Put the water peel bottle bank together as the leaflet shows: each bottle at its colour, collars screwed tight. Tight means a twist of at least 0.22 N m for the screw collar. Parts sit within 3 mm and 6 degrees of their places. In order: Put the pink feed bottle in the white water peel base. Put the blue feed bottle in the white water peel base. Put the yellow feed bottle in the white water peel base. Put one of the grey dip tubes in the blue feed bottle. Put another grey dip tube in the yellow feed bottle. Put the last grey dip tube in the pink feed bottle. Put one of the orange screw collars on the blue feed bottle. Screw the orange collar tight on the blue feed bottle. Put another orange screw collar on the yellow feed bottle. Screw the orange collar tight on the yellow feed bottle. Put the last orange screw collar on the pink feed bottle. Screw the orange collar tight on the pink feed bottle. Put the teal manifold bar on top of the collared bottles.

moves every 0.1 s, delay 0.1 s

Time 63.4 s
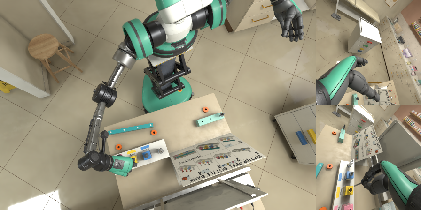C574 R463708241502600500598498479003t516537624i524554625m506556625r490543557l478542552e436696317 L630643360503535406412456481096t515512623i521394624m504394625r487393622l472396602e619651475

R498500499
hold
hold
hold
R500510500499500500500
R500522501498500499500
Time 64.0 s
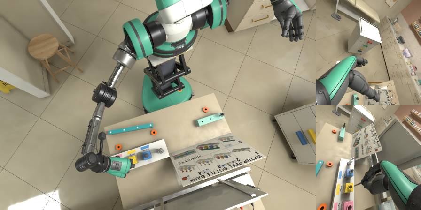C574 R462708240501600499598499479003t516537624i524554625m507556625r489543556l478542551e436696317 L630643360503535406412456481096t515512623i521394624m504394625r487393622l472396602e619651475

R500530501498500498500
R500530500
R500528500
R501524500
R500515500
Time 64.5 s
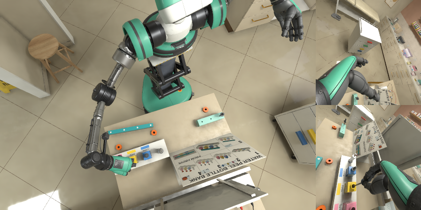C574 R462723240503600497598497479003t516537624i524554625m507556625r489543556l478542551e433703321 L630643360503535406412456481096t515512623i521394624m504394625r487393622l472396602e619652475

R500505500
hold
hold
hold
R500510500
R500521500
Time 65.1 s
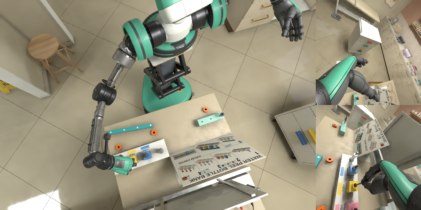C574 R462726240503600497598497479003t516537624i524554625m507556625r489543556l478542551e433704322 L630643360503535406412456481096t515512623i521394624m504394625r487393622l472396602e619651475

R500530500
R500531500
R500528501
R500522500
R500516500
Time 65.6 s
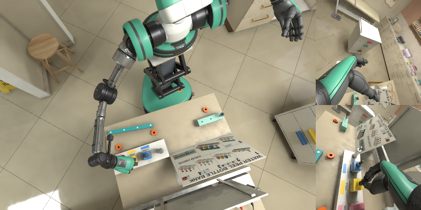C574 R462739240503600497598497479003t516537624i524554625m507556625r489543556l478542551e433709324 L630643360503535406412456481096t515512623i521394624m504394625r487393622l472396602e619651475

R500513500
R500507500
R500503500
hold
hold
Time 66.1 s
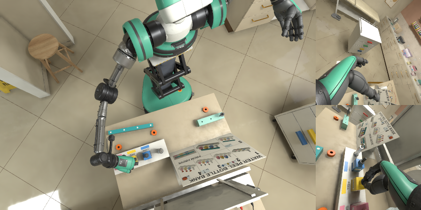C574 R462744240503600497598497479003t516537624i524554625m507556625r489543556l478542551e433710325 L630643360503534406412456481096t515512623i521394624m504394625r487393622l472396602e619651475

R500502500t500505499i500499500m499497499
Rt500502500m500499500
R500501500t500499500i500501500m500501500
R500498500t500499500m501501500
R500488500t500498500i500502500m500502500
R502476502500501499500t500498500i500503500m500503500
R514471508498502498500t500494500i500508500m500507500r500499501l500499501
R528475516495504496500t500491500i500512500m500510500r500499502l501498503
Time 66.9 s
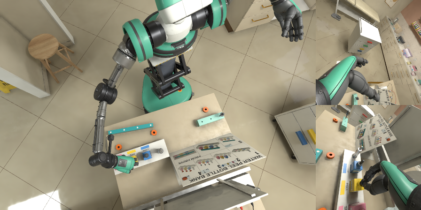C574 R464736241504600496597495477012t515533624i524558625m506560625r489543557l478542552e431709325 L630643360503535406412456481096t515512623i521394624m504394625r487393622l472396602e619651475

R540484522494505495500t500493500r500499503l500499502
R547492525493506494500r500498507l501499505
R550496526494506494500
R551497526494506495500l500500503
R551497526494505495500r500500502l500500502
